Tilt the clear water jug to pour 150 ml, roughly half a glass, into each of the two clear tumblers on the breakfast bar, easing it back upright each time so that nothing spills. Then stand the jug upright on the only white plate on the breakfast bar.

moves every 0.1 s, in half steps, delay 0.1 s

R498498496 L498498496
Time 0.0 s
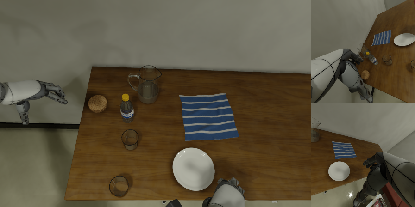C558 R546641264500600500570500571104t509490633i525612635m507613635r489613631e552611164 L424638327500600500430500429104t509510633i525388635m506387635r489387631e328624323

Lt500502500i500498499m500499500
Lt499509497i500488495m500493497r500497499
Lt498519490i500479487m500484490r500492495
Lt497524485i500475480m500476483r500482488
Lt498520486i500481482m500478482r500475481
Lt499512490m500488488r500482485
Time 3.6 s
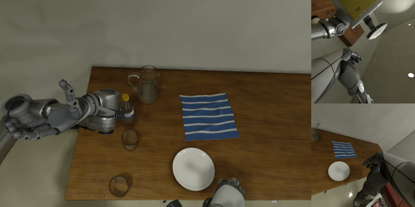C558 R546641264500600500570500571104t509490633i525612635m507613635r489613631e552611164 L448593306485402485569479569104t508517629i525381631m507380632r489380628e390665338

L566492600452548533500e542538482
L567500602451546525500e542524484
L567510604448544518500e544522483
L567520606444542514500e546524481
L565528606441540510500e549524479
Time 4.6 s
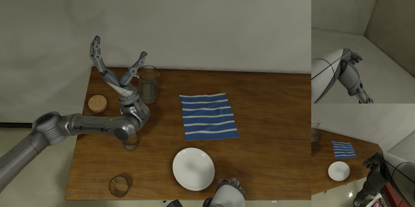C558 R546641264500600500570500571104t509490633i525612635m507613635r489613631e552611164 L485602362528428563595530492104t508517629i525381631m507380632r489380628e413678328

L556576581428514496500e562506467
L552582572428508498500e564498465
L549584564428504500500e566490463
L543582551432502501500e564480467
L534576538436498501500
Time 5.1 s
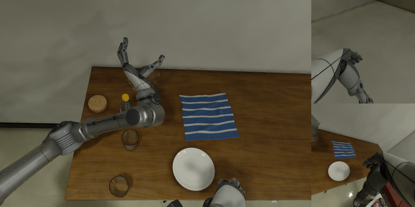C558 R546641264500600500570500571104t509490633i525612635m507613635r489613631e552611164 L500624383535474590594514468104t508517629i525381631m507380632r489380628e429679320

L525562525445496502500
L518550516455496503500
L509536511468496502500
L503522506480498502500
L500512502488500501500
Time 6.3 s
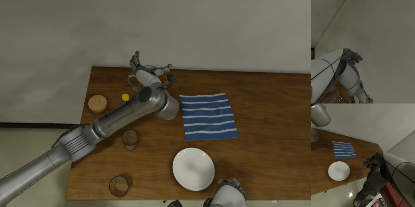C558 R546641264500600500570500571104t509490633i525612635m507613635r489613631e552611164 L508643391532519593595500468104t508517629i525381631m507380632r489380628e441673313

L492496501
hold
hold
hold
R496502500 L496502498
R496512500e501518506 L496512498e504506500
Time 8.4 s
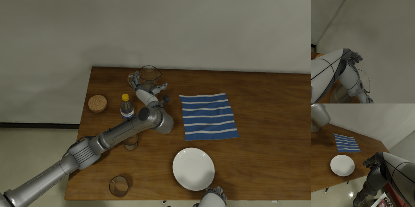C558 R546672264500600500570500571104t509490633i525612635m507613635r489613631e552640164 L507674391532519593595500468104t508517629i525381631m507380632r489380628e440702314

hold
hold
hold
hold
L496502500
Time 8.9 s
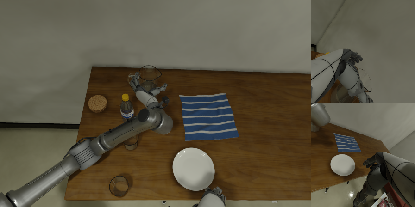C558 R546673264500600500570500571104t509490633i525612635m507613635r489613631e552643164 L507675391532519593595500468104t508517629i525381631m507380632r489380628e440705314

L495512506
R496498500 L493526511
L488548521
L485566529500502500500
L484576534e482530502
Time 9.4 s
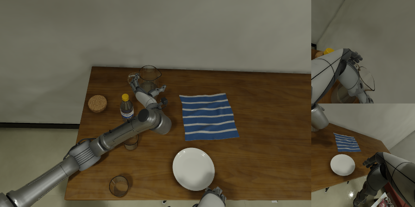C558 R546673264500600500570500571104t509490633i525612635m507613635r489613631e552643164 L506682394532519593595500468104t508517629i525381631m507380632r489380628e439708314

L484580536e482526502
L484576534
L485570531
L489556527
L491540527
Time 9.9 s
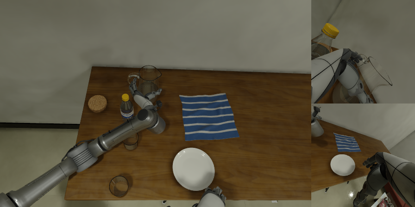C558 R546673264500600500570500571104t509490633i525612635m507613635r489613631e552643164 L503702403533519593594500467104t508517629i525381631m507380632r489380628e434716314

L495522530
L499508532
L502498532
L503494530
L501494524
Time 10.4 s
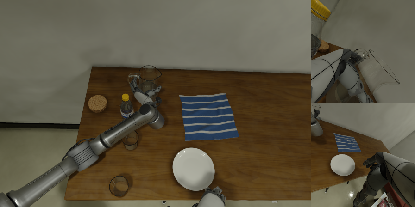C558 R546673264500600500570500571104t509490633i525612635m507613635r489613631e552643164 L504706412533519593594500467104t508517629i525381631m507380632r489380628e437711314

L498494516
L497496506
hold
hold
L496498500
hold
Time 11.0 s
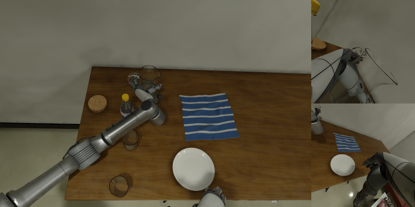C558 R546673264500600500570500571104t509490633i525612635m507613635r489613631e552643164 L504706415533519593594500467104t508517629i525381631m507380632r489380628e438708314

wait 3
Li500503502m500504502r500504502
Li500504503m500505503r500506503
Li500505503m500505503
Li500507503m500505502r500505502
Li500507502m500505501r500505501
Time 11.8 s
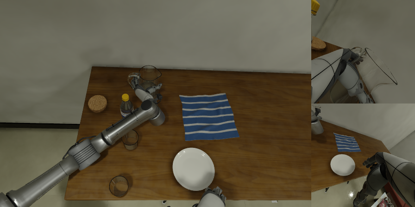C558 R546673264500600500570500571104t509490633i525612635m507613635r489613631e552643164 L504706415533519593594500467104t508517629i525384634m506385634r489385630e438708314

Lm500505501
Li500499500m500505500r500505500
Lm500505500r500505500
Lm500505500r500505500
Li500499500m500505500r500505500
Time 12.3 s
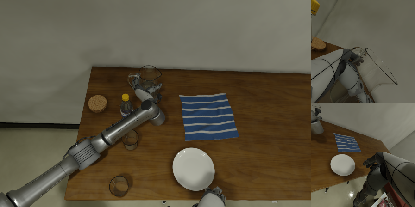C558 R546673264500600500570500571104t509490633i525612635m507613635r489613631e552643164 L504706415533519593594500467104t508518629i525388635m506393635r489392631e438708314

Lm500505500r500501500
Lm500505500
Lm500505500
Lt500495502i500503501m500501500r500501500
Lt500483504i499510503m500504500r500503501
Lt500471505i499517504m500508500r500505501
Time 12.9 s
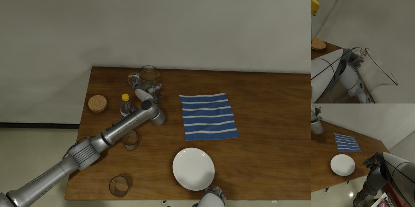C558 R546673264500600500570500571104t509490633i525612635m507613635r489613631e552643164 L504706415533519593594500467104t508514630i525389635m506399635r489394631e438708314

Lt499471504i499519504m500511500r500507501
Lt498476502i499519504m500513499
Lt498476502
Lt498476502
Lt498477502i499518504
R496496500 L494496499t497477502
R496488500e502494504 L494488499t497477502e506476501
R496478500e502482504 L494476499t497477502e506464501
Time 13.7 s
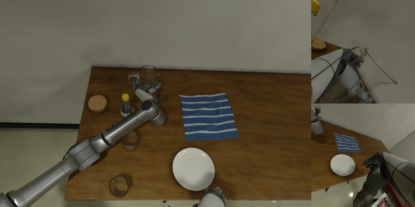C558 R546673264500600500570500571104t509490633i525612635m507613635r489613631e552643164 L505706414533519593594500467100t509510632i525389635m507398635r489394631e438708314

R496466500e502472504 L494462499t497477501e508452499
R494458495e501464506 L494444497t497477501e508446499
R495446493e499458506 L495432493t496477501e508440499
R495442493e499456508 L493424491t496478501r501508501e508438501
R496448496e501460508 L495432491t495478501e510440499
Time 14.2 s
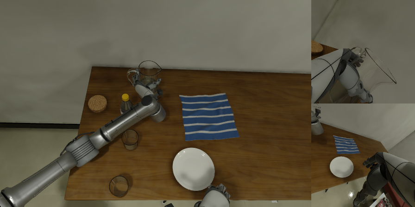C558 R546663264500600500570500571104t509490633i525612635m507613635r489613631e552635164 L504697415533519593594500467100t509509632i524388635m506397635r488393631e437700315

R496454496e501462508 L497442494500500502500t495478501i501520504e510442497
R498460496e501464506 L496454496t495478501e510444497
R498456498e501462506 L496450496t494479500e510444497
R496456496e501464508 L494448495t494479501i500518504e510444497
R494458495e501464508 L495450493t493480501m500516500e510446497
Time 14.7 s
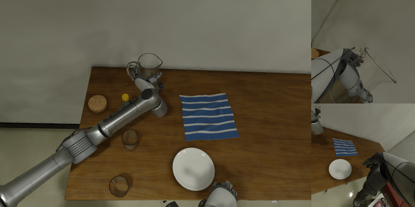C558 R546651264500600500570500571104t509490633i525612635m507613635r489613631e552622164 L505684415532519593594500467099t509508633i524389635m506396635r488392631e438687315

R494460495e501466506 L493452493t493480500i500520504e508446497
R496454496e501462508 L495448493t493480500i500521504m500515499e510444497
R496454496e501462508 L495448493t492480500m501515499e510442497
R496454496e501460508 L495446493t492481500i501520504e510440497
R496454496e501460506 L494446495t491481500i501517504m501516499r501510502e510440497
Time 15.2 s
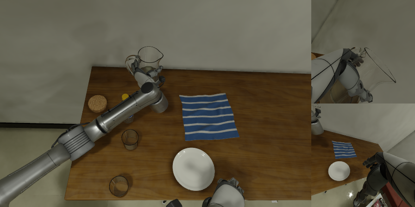C558 R546640264500600500570500571104t509490633i525612635m507613635r489613631e552611164 L504673415532519593594500467098t509507633i524391635m506396635r488392631e437676315

R496456496e501462508 L494448495t491481500e510442497
R496456496e501464508 L495450493t491481499e510444497
R496456496e501464508 L495450493t490481500r501508501e510444497
R496456496e501464508 L495450493t490482500i500522505e510444497
R496456496e501464508 L495450493t490482500e510444497
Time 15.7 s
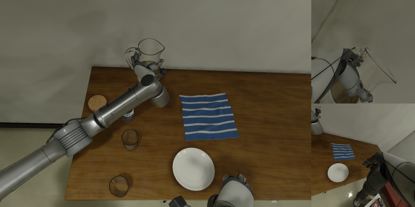C558 R546630264500600500570500571104t509490633i525612635m507613635r489613631e552602164 L504663415533519593594500467100t509508632i525387635m506397635r489392632e437667315

R496458496e501464508 L495450493t489482500r501508501e510444497
R496458496e501464506 L495450493t489482499e510444497
R497460494e503466506 L495452493t489482499e510444497
R496462496e503466506 L495456493t489482499e511444495
R496470496e503470506 L495462493t489482499i500521504r501508501e511448495
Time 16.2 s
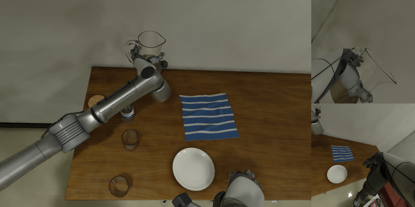C558 R546620264500600500570500571104t509490633i525612635m507613635r489613631e552592164 L505653415533519593594500467099t509508632i525388635m506397635r489393631e437657315

R496480496e503480506 L495474493t489482499e513460495
Lt489482499i500521504r501509501
Lt489482500
Lt489482500i501517504
Lt489482500m500515500
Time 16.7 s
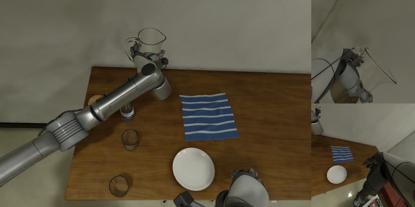C558 R547617264500600500570500571104t509490633i525612635m507613635r489613631e552587164 L505650415533519593594500467098t509508632i525391636m507397635r489393631e437652315

Lt489482500i501519504
L489488493t489482500i500521504
L480488496t489481499i500520504
L466490498498502500500t489481500i500520504
L446492500498504500500t489481499r501509501
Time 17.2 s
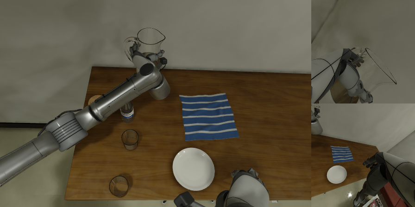C558 R547617264500600500570500571104t509490633i525612635m507613635r489613631e552587164 L503650415533519593594500467098t509508632i526390636m506397636r489393631e436653315

L424498500500506500500t489482499i500519503
L407506500500506502500t489481499
L400516499500508502500t489482499e405560520
L402526497500508500500t489482500i500515503r501510501e402554515
L404532498500508500500t489482500
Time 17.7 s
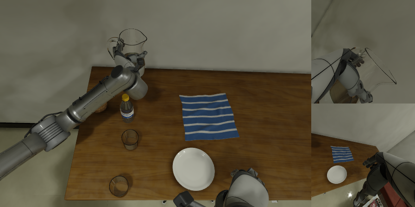C558 R546617264500600500570500571104t509490633i525612635m507613635r489613631e552587164 L483654416538520590592500461096t509508632i525394636m506397636r489393631e416669320

L406536496500508500500t489482500
L406536496500508502500t489481500i500517503
L404538494500508502500t489481500
L406536492500506502500t489481500e407532490
L413536486500506502500t489481500e409528486
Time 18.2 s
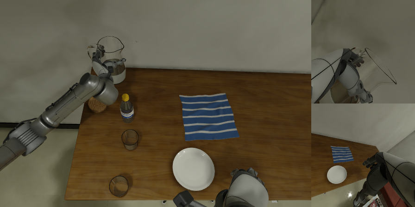C558 R546617265500600500570500571104t509490633i525612635m507613635r489613631e552587164 L460665416545520587589500454097t509509632i525393636m506398636r489393631e390683320

L428534476502508502500t489481500i501516503e419524483
L450534456501508506500t489481499e434526477
L475536437501508510500t489481499e451528470
L499534417503508512500t489481499r500509501e467530468
L512536407504506515500t489481499e480530466
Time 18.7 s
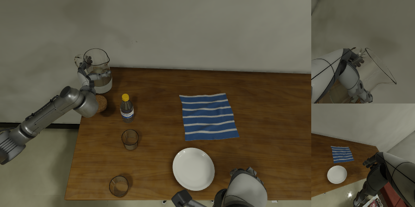C558 R546617265500600500570500571104t509490633i525612635m507613635r489613631e552587164 L446678404550521584585506448097t509508632i526392636m507397636r489393631e367692312

L519536401504506515500t489481499e486530466
L517538401504508515500t489481499e488530464
L517538401504508515500t489481499e488530464
L517538401504508517500t489481499e492528463
L521534402506508519500t489481499m501514499e496526465
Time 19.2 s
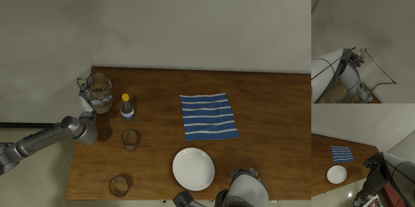C558 R546617265500600500570500571104t509490633i525612635m507613635r489613631e552587164 L451689380553524581580518443097t509508632i525392636m506397636r489393631e361700301

L523530400508508521500t489481499e500524468
L527522398510508523500t489481499e505520472
L528512407511506527500t489481499i500516503e512516481
L527506422512504534500t489481499e515510490
L522504442516504536500t489481499e514504500
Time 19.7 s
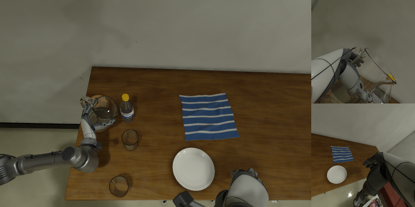C558 R546617264500600500570500571104t509490633i525612635m507613635r489613631e552587164 L457696357552528580570539440097t509508632i525392636m507398636r489393631e361706294

L518502466516502538500t489481499e511496509
L512506483516502538500t489481499i501516503e508492515
L507506493516500538500t489481499r501509501e504488517
L505508492518500538500t489481500e502488516
L505508492518500538500t489480500e502488516
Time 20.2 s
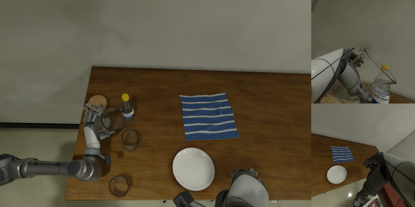C558 R546617265500600500570500571104t509490633i525612635m507613635r489613631e552587164 L460700353544531584554566447097t509508632i524392636m507398636r489394632e362704296

L503508492516502538500t489480500e500490516
L503508494514502534500t489480500i502515503e500490516
L501506494513500530500t489480500e500490514
L501502494510500523500t489480500m500513500
L498498496506500517500t489479500
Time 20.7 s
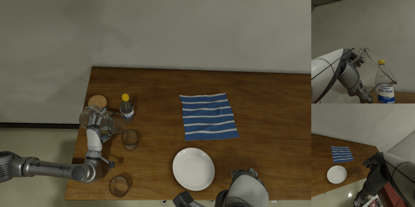C558 R546617264500600500570500571104t509490633i525612635m507613635r489613631e552587164 L461703352537531588535582456098t509509632i525392636m507398636r489394632e362703299

Lt489479500
L498492496503500508500t489479500
Lt489479500
Lt489479500
L496492496501500506500t489479500
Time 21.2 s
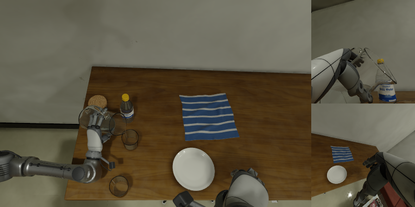C558 R546617264500600500570500571104t509490633i525612635m507613635r489613631e552587164 L461704352536531588533584457098t509509632i525392636m507398636r489394632e362702299

Lt489479500
Lt489479500
L498492496503500506500t489479500
Lt490479500
Lt490479500
